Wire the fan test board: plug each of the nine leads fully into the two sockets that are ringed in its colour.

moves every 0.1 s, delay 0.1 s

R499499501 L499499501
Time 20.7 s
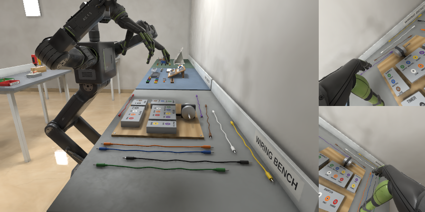C519 R481515461499600500599500489096t515488623i521606624m504606625r487607622l472604602e404514439 L501535547500600500401500511096t515512623i521394624m504394625r487393622l472396602e486492626

R499496501 L499496501
R499489501e500491500 L499489501e500491499
R499480502e500482500 L499481501e500482499
R499475502e500478500 L499475502e500477499
R499475502e500478500 L499475502e500477499
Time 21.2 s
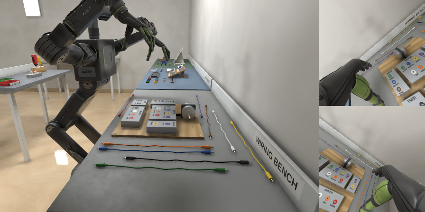C519 R481509461500600500599500489096t515488623i521606624m504606625r487607622l472604602e404510439 L501529546499600500401499511096t515512623i521394624m504394625r487393622l472396602e486488626

R499477501e499479500 L499478501e500478499
R499484501e497483500 L499485501e501482499
R499493501 L499493501
hold
hold
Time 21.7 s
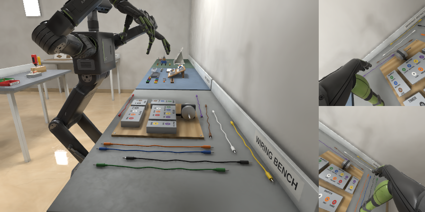C519 R481501461499600500599501489096t515488623i521606624m504606625r487607622l472604602e404500439 L501521547499600500401499511096t515512623i521394624m504394625r487393622l472396602e486478626

hold
hold
B500499501
B498491505
B496479512
B495470518
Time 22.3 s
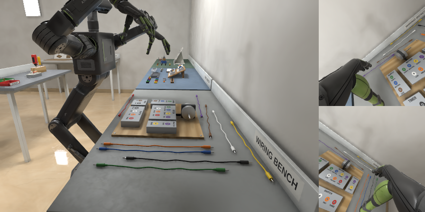C519 R482501462499600500599501489096t515488623i521606624m504606625r487607622l472604602e404501437 L501521547499600500401499510096t515512623i521394624m504394625r487393622l472396602e485478625

B495469518
R498500496 B496477512
hold
hold
hold
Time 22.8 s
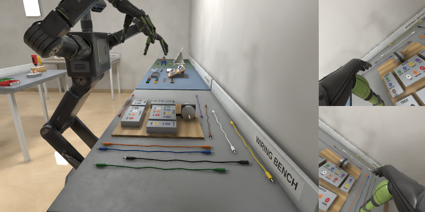C519 R482502449500600501600501494096t515488623i521606624m504606625r487607622l472604602e408501425 L498521536500600501400500506096t515512623i521394624m504394625r487393622l472396602e479479617

hold
hold
hold
hold
hold
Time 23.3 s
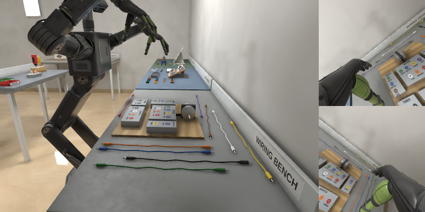C519 R483501453499600500600501494096t515488623i521606624m504606625r487607622l472604602e407501426 L498521539499600500400499506096t515512623i521394624m504394625r487393622l472396602e479478617

hold
hold
hold
R498499499i499500500m500490500r500497501
Ri497500500m500466493r500476499l501488505 L498499499
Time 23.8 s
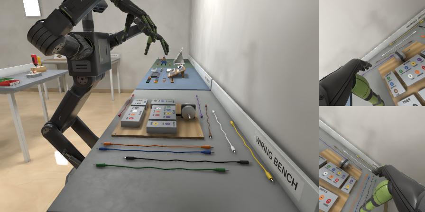C519 R483501453499600500600501494096t515488623i521606624m504606625r487607622l472604602e408501426 L499521540499600500400499505096t515512623i521394624m504394625r487393622l472396602e479478617

Ri495500500m501445471r501442481l504457504
Ri495500500m502451457r502440455l507437481
Rm502473461r503462450l506450456
Rm501492479l503477457
Rm501498493r501499489l500498476
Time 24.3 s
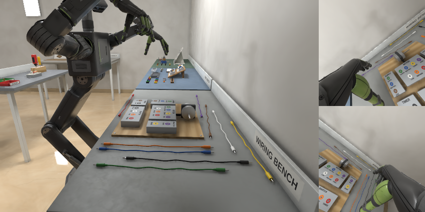C519 R483501453499600500600501494072t515488623i516605624m506545585r489541582l478541586e407501426 L498521539499600500400499505096t515512623i521394624m504394625r487393622l472396602e479478617

R499499501m500499495r500500498l500501492
Rm500500496r500500495l500501496
hold
Rr500501497 Li501500500r500508501l500501501
Rr500500499 Li502500500m501500500r500538496l502520507
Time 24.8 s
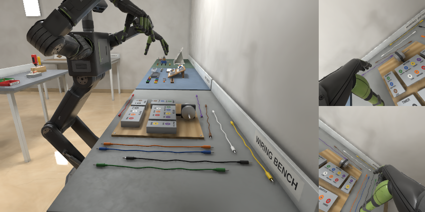C519 R483501453499600500600501494071t515488623i515605624m506544575r490540568l478539560e407501426 L498521539499600500400499505096t515512623i521394624m504394625r487393622l472396602e479478617

Li502500500m502500500r502563471l505552498
Lr502554450l507563471
Lr502527451l505542452
Lr501505473l502513461
Ll500500482
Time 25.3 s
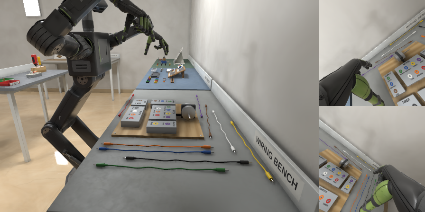C519 R483501453499600500600501494072t515488623i515605624m506544574r490540566l478539560e407501426 L498521539499600500400499505096t515512623i523394624m506394625r490460576l479462578e479478617

Lr501500498
Lr500500498l501500498
Rt500501501i500498501 Lt500499500i501501500m500501500
R498502500500502500500t500512501i500483499 L499499505t500488501i501515501m500512500
R497507497500504500500 L498499510i500515501
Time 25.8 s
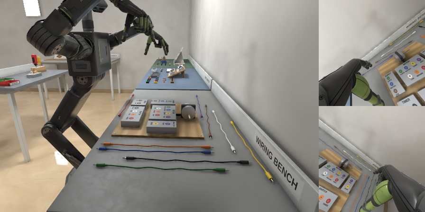C519 R483501453499600500600501494070t515488623i515604624m506544574r490540566l478539560e407501426 L498521539499600500400499505096t515512623i524396625m506395625r490460566l479461560e479478617

R496516492500508500500t500513501i500487495 L497499518t500486501i500513500m500512500
R495524488500513500500i501487483 L496499527t500489500i500512500m500512500
R494530484500516500500t500504498i501489485 L496500533t500488500i500512500m500512500
R494532482500518500500t500506493i501490489 L496501536t500488500i500512500m500512500
R494533482500518500500t500510485i501491497 L495502537t500489500i500512500m500512500
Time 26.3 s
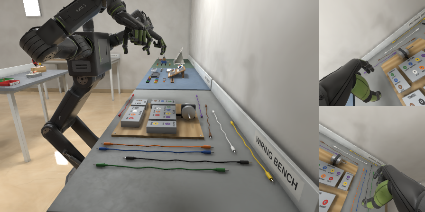C519 R481514446499600500596501472041t515504624i516577609m506544574r490540566l478539560e401506425 L497521552500600500400500505058t515491624i524419625m506416625r490460566l479461560e479480628

R493533481499518500500t500511484i501489500 L495502537t500490500i500512500m500512500e491504534
R493533481499518500500t501510488i501495500 L496503536t500491500i500510500m500512500e489504534
R493533481500518500500t501510494i500496500 L495503536t500490500i500505500m500505500
R493533480500518500500t501510498i500498500 L495505536t500492500i500503500m500505500
R494533480499518499500t500505499i500497499 L496505536t500496500m500504500
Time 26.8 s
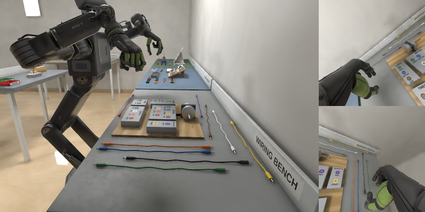C519 R478533435499600501581501442019t516521607i517567608m506544574r490540566l478539560e391512426 L495523571500600500400500506029t515476625i524434625m506431625r490460566l479461560e473483647

R494533481499518500500t501507498i502490496m500500498r500501498l501500498e490507502 L496506536m500502500
R493533481500518500500t501502500i500499500m500499500r500501500l501500500 L495506536t500494498i499504499m500504499r500499499l500500499
R493533481500518500500t501502500i500502501m500500501r500500501 L495507536t500499500i499500500m501501500r500499500l500499500
R493534481500518500500t500504499i500499500m500501500r499500500l500500501 L496508536i500499500
R494533482499518500500t500501501i500502501m500501500r500500501 L496508535m500499500
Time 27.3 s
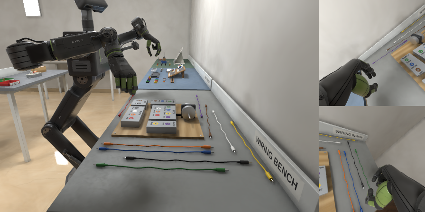C519 R475552424500600501557501418011t517528606i518564607m506543574r490540566l479539559e386515426 L493527590499600500400499506020t515471624i523436625m506435625r490460566l479461559e463490666

R494533482499518500500t500500501 L496508535
R495533483499518500500i499503501 L496509535500501499500l500501500
R494534483500518500500t500499500 L496511535
R494534484500517499500 L496511535
R495535485499517499500 L496511534
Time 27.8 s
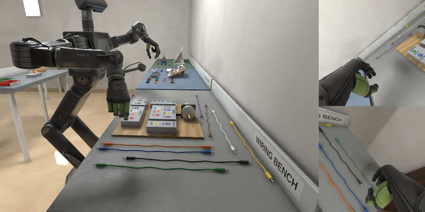C519 R472571414500600501526501403011t517529606i517565608m506544574r490540566l479539559e388514426 L491533609500600500400500507023t515472625i524435625m506435625r490459566l478461560e446500682

R496535486499518500500 L496511534
R496536487500518500500 L496513534
R497534489500516500500 L496513533
R497531492500512500500 L496512531
R498523495500508500500 L497510525
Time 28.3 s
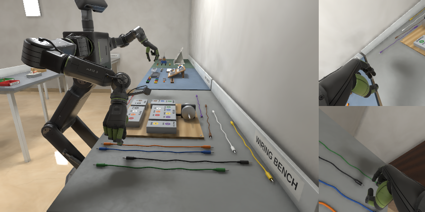C519 R470591406500600500495500400011t517528606i517565608m506544574r490540566l479539559e399513425 L489540627500600500400500507023t515472625i524435625m506435625r490459566l478461560e425507691

R499515498500504500500 L498507518
R500507500 L499504510
L499501504
hold
R500499501
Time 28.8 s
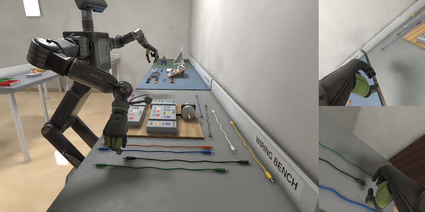C519 R469597405500600500490500401011t517528606i517565608m506544574r490540566l479539559e404513425 L488543634500600500400500507023t515472625i524435625m506435625r490459566l478461560e415509693

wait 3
R499498500
hold
hold
R500499501
R502501500
R504503500499499500500
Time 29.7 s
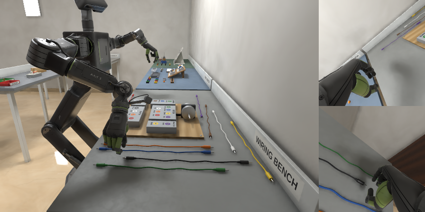C519 R469597405500600500490500401011t517528606i517565608m506544574r490540566l479539559e403513425 L488543634500600500400500506023t515472625i524435625m506435625r490459566l478461560e415509693

R507507499499498500500
R510510498500498500500
R509512498500498500500
R508511498500498500500
R505510498
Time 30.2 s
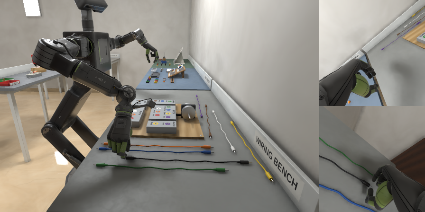C519 R473602405500600500493500400011t517528606i517565608m506544574r490540566l479539559e409514426 L488543634500600500400500506023t515472625i524435625m506435625r490459566l478461560e415509693

R502509500500499500500
R500506501
R499503501
hold
hold
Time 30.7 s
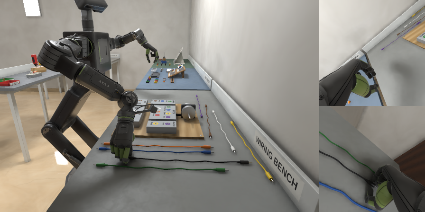C519 R475606404500600500494500400011t517528606i517565607m506544574r490540566l479539559e412515426 L488543634500600500400500506023t515472625i524435625m506435625r490459566l478461560e415509693

R500500500t500505500i500496500
hold
Ri500496500
Ri500496501
Rt500501500i500496501
Rt500502500i500496500
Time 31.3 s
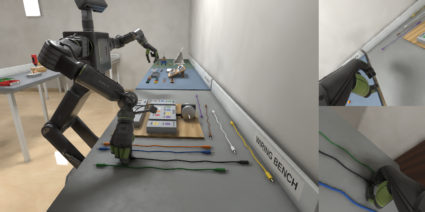C519 R475606404500600500494500400004t517533606i518561607m506544574r490540566l479539559e412515426 L488543634500600500400500506023t515472625i524435625m506435625r490459566l478461560e415509693

Rt500503500i500495500
Rt500499500i500499500
Rt501502498i501497498m500500499r500500498l500500499
Rt501507496i501493496m500500497r500500497l500500497
Rt501510495i501492496l501500497
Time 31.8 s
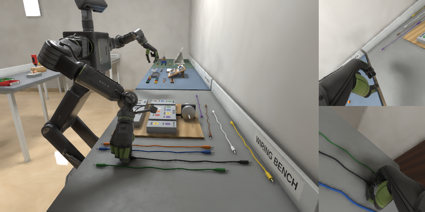C519 R475606404500600500494500400002t517533606i518558607m506544574r490540566l479539559e412515426 L488543634500600500400500506023t515472625i524435625m506435625r490459566l478461560e415509693

R499498500m500500497r500500497
R499495500t501509496i502492497m500500497r500500497l501501497
R500492500499500499500i502491496m500500497
R501489501t501509496m500500497r500500497
R503484500498498500500m500500497r500500497l500500498
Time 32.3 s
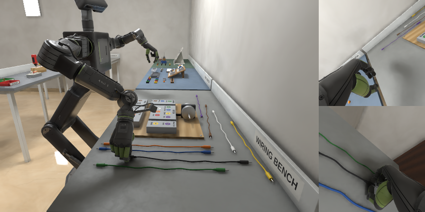C519 R475605404500600500494500400000t518535606i519557607m506544569r490540562l479540555e411515426 L488543634500600500400500506023t515472625i524435625m506435625r490459566l478461560e415509693

R506479499497497500500
R509474498496497499500m500500497r500501497l500500498
R512470498496496498500
R517466497494494498500
R520463496492493498500t502510495m500501498r499501499l500501499
